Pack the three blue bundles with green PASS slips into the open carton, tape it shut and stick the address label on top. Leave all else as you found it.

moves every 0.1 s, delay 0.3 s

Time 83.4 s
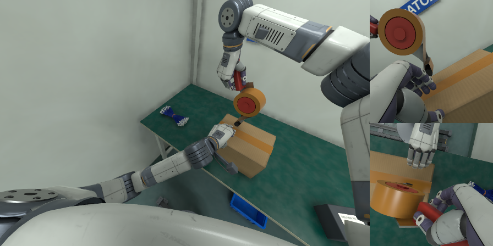C550 R555568358567570524441571461001t540544616i521572625m506549615r486525586l484522569e585528298 L545615321542585533449552431036t515479625i521428625m504428625r487426621l473425609e441629274

L464499514500494500500 B494485475
L466500515500494501500 B494486476
L466501514500495501500e472494498 B494486477
L466500512500495500500e472493498 B494486478
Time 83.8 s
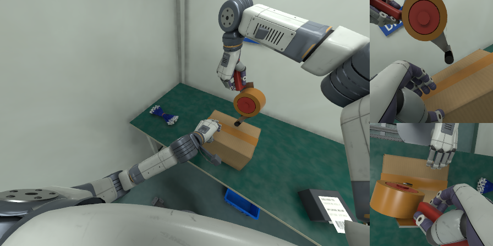C550 R555568358567570524441571461001t540544616i521572625m506549615r486525586l484522569e586528298 L531615328540585535454552428036t515479625i521428625m504428625r487426621l473425609e431628273

L467500510500495500500 B495487478
L470499508500495500500 B496488480
L473500508500496500500 B496489481
L475500508500497500500 B497489484
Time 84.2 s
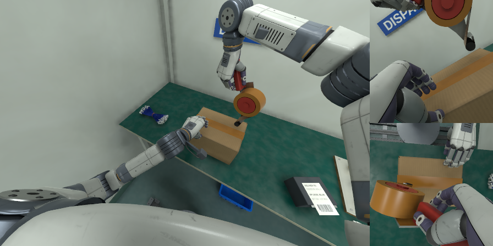C550 R555568358567570524441571461001t540544616i521572625m506549615r486525586l484522569e586528298 L518615333537585538459551425036t515479625i521428625m504428625r487426621l473425609e420625272

L477500506500497500500 B498491485
L481500504500497500500 B497493488
L484500503 B498494490
L486500502500498500500 B499495493
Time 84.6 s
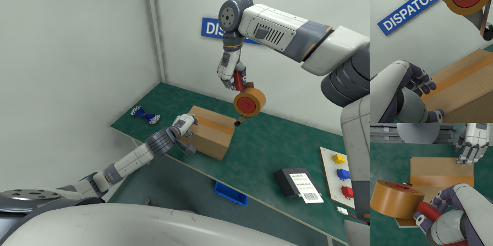C550 R555568358567570524441571461001t540544616i521572625m506549615r486525586l484522569e585528298 L508615336535585540463551423036t515479625i521428625m504428625r487426621l473425609e412623269

R499499500 L491500502 B499496495
B499498497
hold
hold
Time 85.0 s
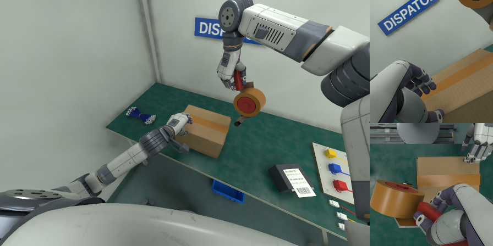C550 R555568358567570524441571461001t540544616i521572625m506549615r486525586l484522569e585528298 L503615337534585540465551422036t515479625i521428625m504428625r487426621l473425609e408622267

L499500500
hold
hold
hold
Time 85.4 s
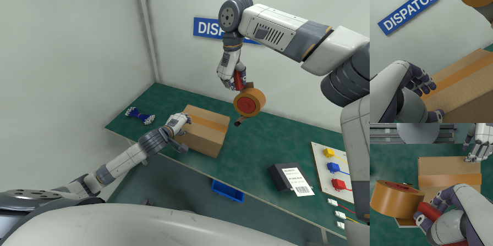C550 R555568358568570524441571461001t540544616i521572625m506549615r486525586l484522569e586528298 L503615337534585541465551422036t515479625i521428625m504428625r487426621l473425609e408621267

hold
hold
R504489492502502504500e515489489
R509480485506505510500e531484481
R517476482509508516500e546487472
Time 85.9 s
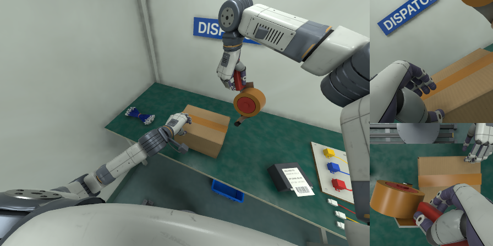C550 R555568358568570524441571461001t540544616i521572625m506549615r486525586l484522569e585528298 L503615337534585540465551422036t515479625i521428625m504428625r487426621l473425609e408621267

R521482484511509519500
R523490490512511521500
R522496496512511521500
R522501500512512522500
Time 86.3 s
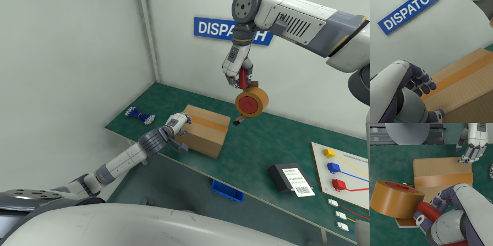C550 R559562353558577526429564472002t540544616i521571625m506549615r486525586l484522569e601524290 L503615337534585540465551422036t515479625i521428625m504428625r487426621l473425609e408621267

R522504501511512521500
R523507501511513521500
R523510502511513521500
R523513504511514522500
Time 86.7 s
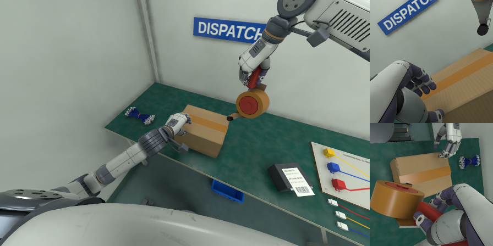C550 R566561352539586533410543493002t540544616i521571625m506549614r486525586l484522569e618531278 L503615337534585540465551422036t515479625i521428625m504428625r487426621l473425609e408621267

R522514505510514522500
R522516505510514522500
R522518505510514522500
R522520505509514522500
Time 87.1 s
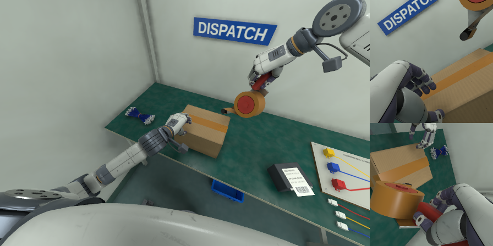C550 R575566354520589541402515515002t540543617i522571625m506549614r486525586l484522568e630542265 L503615337534585540465551422036t515479625i521428625m504428625r487426621l473425609e408621267

R522521506509515522500
R521523506509515522500
R521524505508515522500
R521526505508515522500
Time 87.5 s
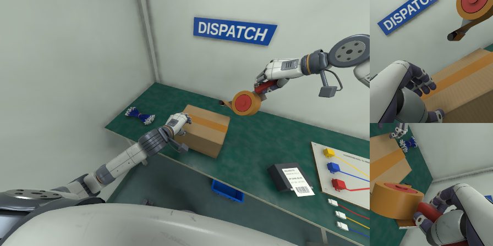C550 R583573357503587550407484533002t540543617i522570625m506548614r486525586l484522568e637552253 L503615337534585540465551422036t515479625i521428625m504428625r487426621l473425609e408621267

R520526505508516522500
R520528504508517521500
R519528504507517521500
R519528503507517521500
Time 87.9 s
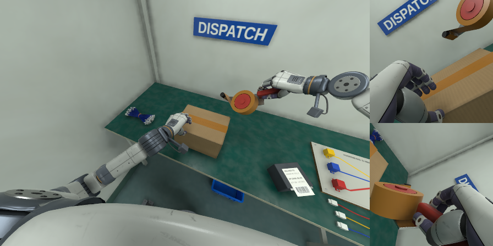C550 R590583359490580559424455547002t540542617i522570625m506548614r486525586l484522568e639561242 L503615337534585540465551422036t515479625i521428625m504428625r487426621l473425609e408621267

R517528503506517520500
R516529503505517520500
R516530502505517520500
R516533501505518521500
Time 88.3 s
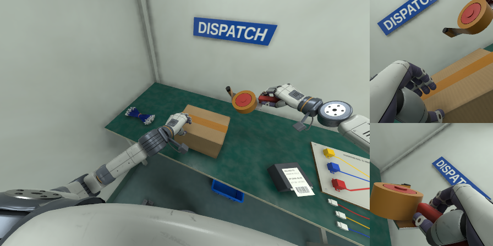C550 R598594361484570569452433557002t540542617i522570625m506548614r486525586l484522568e638573236 L503615337534585540465551422036t515479625i521428625m504428625r487426621l473425609e408621267

R517533499505520520500
R517533499505521520500
R516533498504521519500
R514534498503521519500e445559492
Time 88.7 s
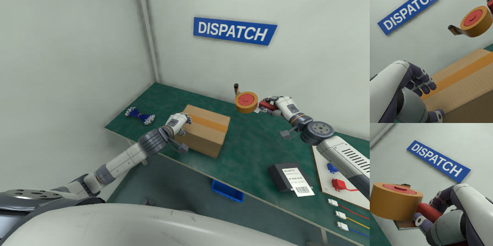C550 R604606362484562577485422560002t540542617i522570625m506548614r486525586l484522568e629595230 L503615337534585540465551422036t515479625i521428625m504428625r487426621l473425609e408621267

R513533497502521519500e443551496
R512534496501521519500e443544499
R512532496500521518500e448534502
R512533495499522518500t486522489e452528504
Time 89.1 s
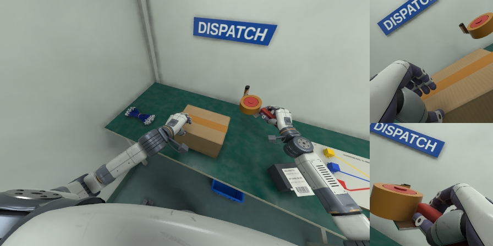C550 R611620362492556582521420556002t540542617i522569625m506548614r486525586l484522568e610617226 L503615337534585540465551422036t515479625i521428625m504428625r487426621l473425609e408621267

R512533495498522517500t484522489e457521507
R512533494496521517500e466514508
R512533493494520517500e473510510
R511531493493519516500e480506510
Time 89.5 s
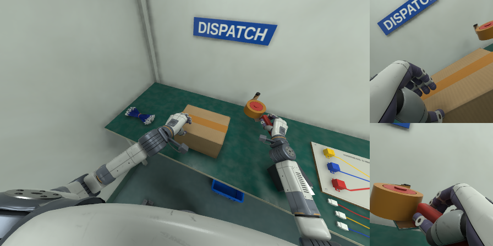C550 R616634360502557582555431547002t540542617i522569625m506548614r486525586l484522568e593628227 L503615337534585540465551422036t515479625i521428625m504428625r487426621l473425609e408621267

R510529493493517514500
R507518495495511510500
R503507497
R500499499500501501500
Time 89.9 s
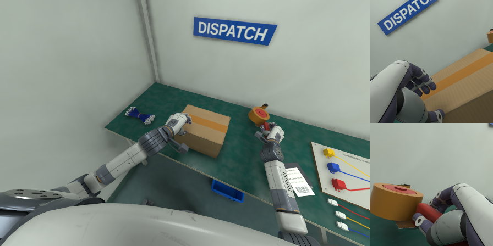C550 R621648357510566574579449534002t540541617i522569625m506548614r486525586l484522568e584630231 L503615337534585540465551422036t515479625i521428625m504428625r487426621l473425609e408621267

hold
R500498500502500500500
hold
R500498499502500500500
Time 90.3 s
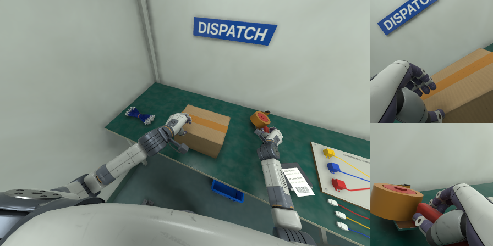C550 R623652356511570571584456531002t540541617i522569625m506548614r486525586l484522568e584630232 L503615337534585540465551422036t515479625i521428625m504428625r487426621l473425609e408621267

R499498499
R499498499502500500500
hold
hold
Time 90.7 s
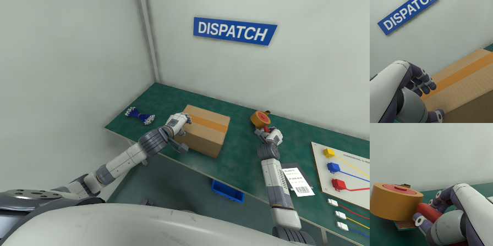C550 R623651356511569571584456530002t540541617i522569625m506548614r486525586l484522568e583631232 L503615337534585540465551422036t515479625i521428625m504428625r487426621l473425609e408621267

R499503500501500496500
R499508501500500491500
R498512501499500488500
R498511502499500488500
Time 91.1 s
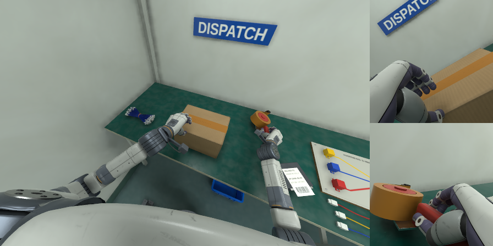C550 R623651356511569572584455530002t540541617i522569625m506548614r486525586l484522568e583631232 L503615337534585540465551422036t515479625i521428625m504428625r487426621l473425609e408621267

R498510501500500490500
R499509501500500492500e499500502
R499507500500500495500e507498501
R500504501499500497500e510498500
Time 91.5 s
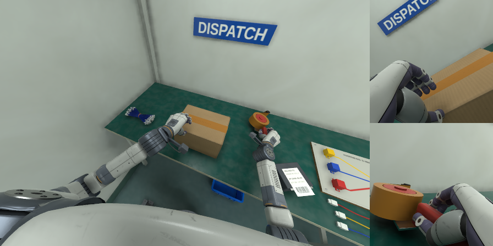C550 R623656357521567571576443531002t540542617i522570625m506548614r486525586l484522568e577632234 L503615337534585541465551422036t515479625i521428625m504428625r487426621l473425609e408621267

R500502500e505499501
hold
hold
hold
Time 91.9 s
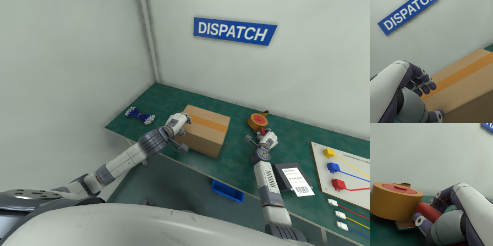C550 R622658357526566571572438531003t540541617i522570625m506548614r486525586l484521568e580632234 L503615337534585541465551422036t515479625i521428625m504428625r487426621l473425609e408622267

hold
R501501500499500501500t496511495i500493498m500498498l502500498
Rt500501500i500500501m500499500l500499500
R500501501499501502500t500498500i500502500m500502500r500502501l499501501
R500500501500501504500t499496501i500504500m500504501r500504502l498502502
R500499502501502508500t496485503i500511500m501511504r503516515l496509515
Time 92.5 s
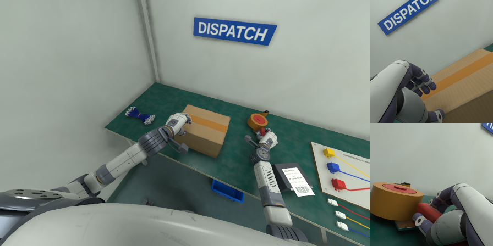C550 R622658357526566571572438532003t541541617i522570625m506549614r486525586l483521569e580631234 L503615337534585541465551422036t515479625i521428625m504428625r487426621l473425609e408621267

R500498501501503511500t487475506i499513500m501521508r505529526l493544539
R500499502501504514500t480478506i499506500m500519508r504533525l495544535
R500500501501505515500t485488503i499500500m500515505r501527516l494544520
R501500502501505515500t488497501m498511503r499523509l497517503
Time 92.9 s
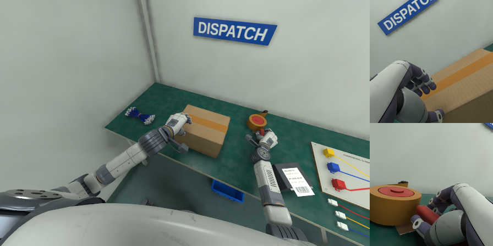C550 R623658358523567570577443530022t539531620i523578626m507556617r488535596l479527580e579631235 L503615337534585541465551422036t515479625i521428625m504428625r487426621l473425609e408621267

R501500501501505514500t492499500i499499500m497508502r497516504l498513500
R501499502502504512500r497512503l498508500
R500499501501503510500r498507501l499507500
R500497501501502508500m500501500
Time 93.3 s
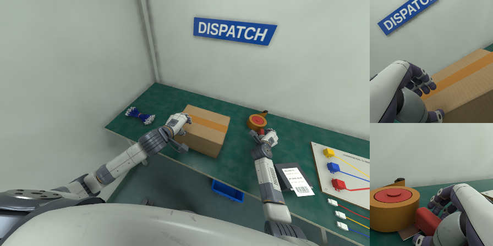C550 R622658358514570570588459524050t520514624i522580625m506577624r490571620l474574609e579631237 L503615337534585541465551422036t515479625i521428625m504428625r487426621l473425609e408621267

R500494500500502505500t499500500l500502500
R500488500500501503500
R500481500
R501472500
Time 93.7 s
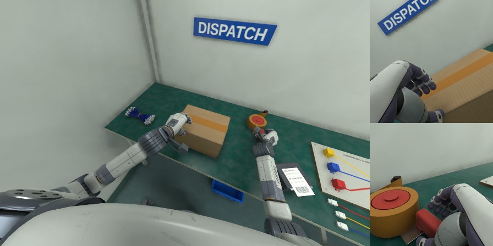C550 R622657359507570571593470520052t516513624i521580625m504580625r488580621l473582609e580631238 L503615337534585541465551422036t515479625i521428625m504428625r487426621l473425609e408621267

R500467500
R500468500
R500474501
R501484501
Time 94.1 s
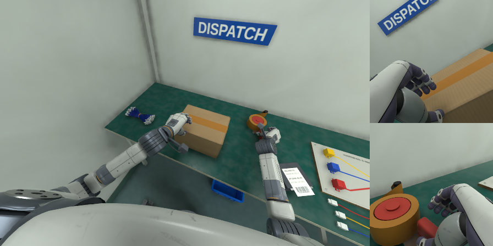C550 R622649359507570571594472519052t515513624i521580625m504580625r487580621l473583609e583630238 L503615337534585541465551422036t515479625i521428625m504428625r487426621l473425609e408621267

R500493500
hold
hold
hold
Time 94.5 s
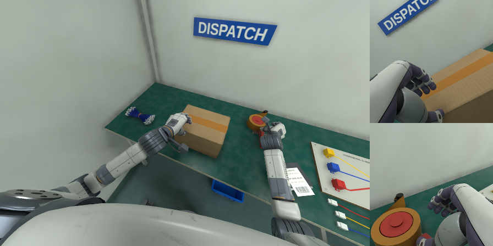C550 R622640359507570571594472519052t515513624i521581625m504580625r487580621l473583609e585629239 L503615337534585541465551422036t515479625i521428625m504428625r487426621l473425609e408621267

Rt500499500i500501500m500499500
Rt500494501i499507501m500490497r500494499l500498500
Rt500485501i497516501m501471479r501475488l502483498
Rt500479499i495518499m501466460r502463468l505463484
Rt500482498i495517497m501478461r502468455l506460464
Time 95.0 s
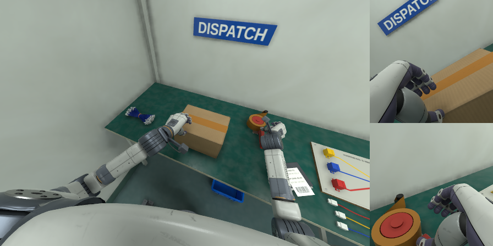C550 R622640359507570571594472519054t515511624i521583626m504577624r488579621l473583609e585629238 L503615337534585541465551422036t515479625i521428625m504428625r487426621l473425609e408621267

Rt500489498i498510497m501492472r502486460l504476458
Ri499505499m501499489l501492470
Rm500499494r500500492l500499488
Rm500500497r500500498l501500497
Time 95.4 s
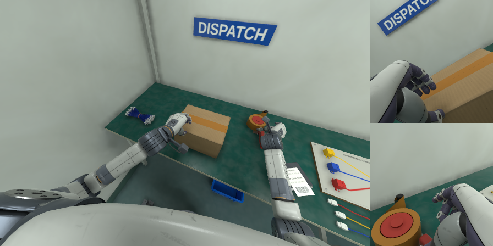C550 R622640359507570571594472519070t515489623i515604624m506544580r490540575l479539575e585629238 L503615337534585541465551422036t515479625i521428625m504428625r487426621l473425609e408621267

R501497494502499497500t500511501i499483502r500500499l501501496
R501492481504496492500i500482502r500500499l500501496e500504475
R502486465507492485500t500514501i500485501
R503483449508488479500t500512500i500490500
